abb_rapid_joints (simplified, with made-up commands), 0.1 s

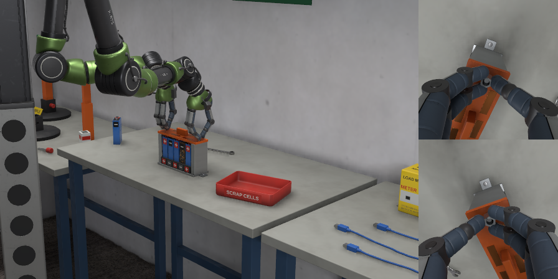R joints -45 13 78 -25 -59 -138, 482 121 145, 0 0 -100, -99 -17 0, 2, tips 0 -12 145, 12 8 146, -12 7 146. L joints 3 -17 110 -26 -62 -138, 406 282 145, 0 0 -100, 77 64 0, 2, tips 0 11 146, 12 -8 146, -12 -8 146. Torso joints 834. Base. Camera -117 -1840 708, 30 92 -27, 95 -31 0
T_ROB_R: MoveAbsJ [-44.9,13.2,78.1,-25.4,-59.4,-138.1], v10, fine, tool0;
T_ROB_R: g_MoveTo 2.2;
T_ROB_R: Set_thumb [0.0,-11.6,145.1];
T_ROB_R: Set_index [11.5,8.4,146.4];
T_ROB_R: Set_middle [-11.5,6.9,145.9];
T_ROB_L: MoveAbsJ [3.1,-17.1,110.4,-25.9,-61.8,-137.6], v10, fine, tool0;
T_ROB_L: g_MoveTo 1.6;
T_ROB_L: Set_thumb [0.0,10.8,145.6];
T_ROB_L: Set_index [11.5,-8.0,146.4];
T_ROB_L: Set_middle [-11.5,-7.8,146.4];
Set_torso [834.4];
Set_base [0.0,0.0,0.0];

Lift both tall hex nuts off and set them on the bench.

T_ROB_R: MoveAbsJ [-45.0,12.9,79.6,-25.2,-60.4,-138.6], v60, fine, tool0;
T_ROB_R: g_MoveTo 0.0;
T_ROB_R: Set_thumb [0.0,-5.5,143.0];
T_ROB_R: Set_index [11.5,4.2,144.7];
T_ROB_R: Set_middle [-11.5,3.9,144.3];
T_ROB_L: MoveAbsJ [3.0,-17.4,111.5,-25.7,-62.5,-137.9], v50, fine, tool0;
T_ROB_L: g_MoveTo 0.0;
T_ROB_L: Set_thumb [0.0,1.8,141.6];
T_ROB_L: Set_index [11.5,-2.7,143.7];
T_ROB_L: Set_middle [-11.5,-2.7,143.7];
Set_base [0.1,-0.1,0.0];
